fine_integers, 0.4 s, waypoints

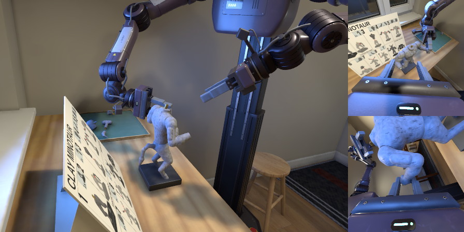R 399 -103 200, -35 92 -15, -8 -19 -98, 29. L 469 85 315, 28 -74 -62, -94 -35 0, 59. Base. Camera 1006 368 474, -76 -55 -36, -61 79 8
39855,-10298,19961,-17203,-1925,3760,2912,46896,8507,31467,20106,-13992,9838,5939,0,0,0

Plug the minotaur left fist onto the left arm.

39864,-10053,19991,-17466,-1685,3619,113,46923,8510,31454,20106,-13989,9835,5939,-11,-6,0
